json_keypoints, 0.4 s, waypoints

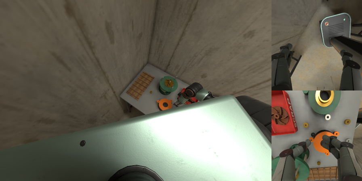R 265 -412 144, 0 0 -100, -61 79 0, 30, tips 0 -24 145, 12 23 146, -12 22 146. L 70 275 53, 0 0 -100, -27 -96 0, 126, tips 0 75 146, 12 -74 147, -12 -74 147. Base. Camera 111 -15 867, 42 -10 -90, -23 -97 0
{"right": {"points": [265.0, -411.1, 263.5, 280.1, -431.3, 143.6, 249.7, -391.7, 143.5], "thumb": [0.0, -24.3, 145.4], "index": [11.5, 23.0, 146.4], "middle": [-11.5, 22.3, 146.4]}, "left": {"points": [69.6, 274.4, 173.5, 50.0, 204.3, 53.4, 89.3, 345.0, 53.6], "thumb": [0.0, 75.0, 145.5], "index": [11.5, -73.6, 146.7], "middle": [-11.5, -73.9, 146.8]}, "base": [0.0, 0.0, 0.000]}

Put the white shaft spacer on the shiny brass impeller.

{"right": {"points": [182.3, -413.3, 204.5, 197.5, -433.4, 84.6, 167.3, -394.0, 84.4], "thumb": [0.0, -24.5, 145.3], "index": [11.5, 22.9, 146.4], "middle": [-11.5, 22.6, 146.5]}, "left": {"points": [69.0, 274.4, 173.5, 49.3, 204.2, 53.4, 88.6, 345.0, 53.7], "thumb": [0.0, 75.2, 145.4], "index": [11.5, -74.1, 146.5], "middle": [-11.5, -74.0, 146.7]}}
